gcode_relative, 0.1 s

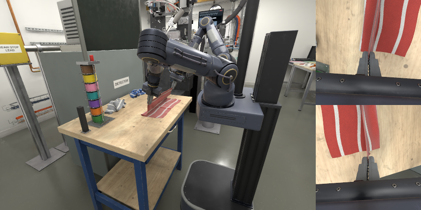R 445 -228 922, 32 14 -94, 95 -5 32, 2. L 459 156 923, 32 -14 -94, -95 -4 -32, 2. Base. Camera 20 907 1247, 42 -83 -37, -90 -44 -3

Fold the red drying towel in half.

T1 G91 G1 X-4.3 Y0.6 Z-2.1 A0.2 B-0.6 C-0.1 S0.0
T2 G91 G1 X-4.5 Y-0.3 Z-2.1 A-0.1 B-1.3 C0.1 S0.0
